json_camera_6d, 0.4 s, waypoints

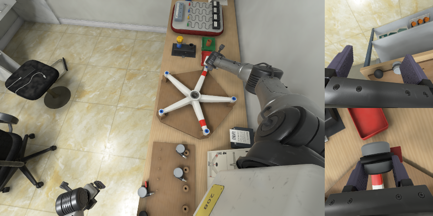R 328 -294 1003, 22 -15 96, 92 35 -16, 49. L -317 398 682, 0 41 91, 62 -72 32, 94. Base. Head -52 66. Camera 952, 0 -41 -91
{"right": {"position": [0.328, -0.294, 1.003], "rotation": [0.316, -0.925, -0.212, 0.922, 0.352, -0.161], "gripper": 0.049}, "left": {"position": [-0.317, 0.398, 0.682], "rotation": [-0.788, -0.562, 0.250, 0.615, -0.720, 0.321], "gripper": 0.094}, "base": [0.000, 0.000, 0.000], "head": [-0.907, 1.152]}

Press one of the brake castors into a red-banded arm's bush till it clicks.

{"right": {"position": [0.327, -0.292, 1.004], "rotation": [0.316, -0.925, -0.210, 0.923, 0.351, -0.160], "gripper": 0.039}, "left": {"position": [-0.317, 0.398, 0.682], "rotation": [-0.788, -0.562, 0.250, 0.616, -0.720, 0.320], "gripper": 0.094}, "base": [0.000, 0.000, 0.000], "head": [-0.907, 1.152]}
